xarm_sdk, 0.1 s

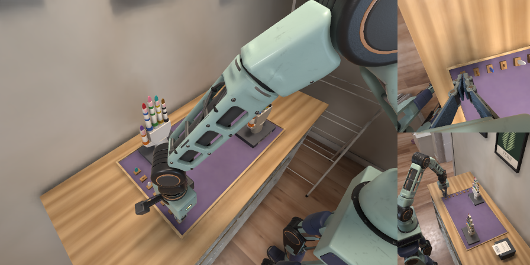R 406 309 48, 0 0 -100, 100 0 0, 1. Base. Camera 219 416 658, 47 -47 -75, -71 -71 0
arm.set_servo_cartesian([406.1, 309.0, 47.7, -179.9, 0.2, 90.3])
arm.set_gripper_position(6)
base.move(0.0, 0.0, 0.0)

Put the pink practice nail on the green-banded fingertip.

arm.set_servo_cartesian([407.1, 295.9, 75.7, -179.9, 0.1, 90.2])
arm.set_gripper_position(0)
base.move(-0.1, 0.0, 0.0)
